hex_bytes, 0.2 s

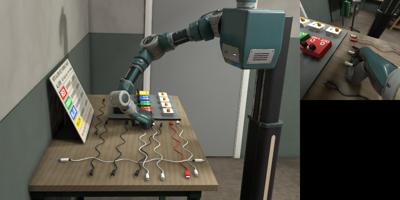R -19 604 1571, -3 89 46, 100 0 6, 9, tips 17 29 106, 18 64 108, 6 44 74, -10 40 66, -21 39 60. Base. Camera 591, 1 29 96, 100 -3 0

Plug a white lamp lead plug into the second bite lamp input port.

7DB808833800800800E77800800800800800800800800800800800800800800800800800800
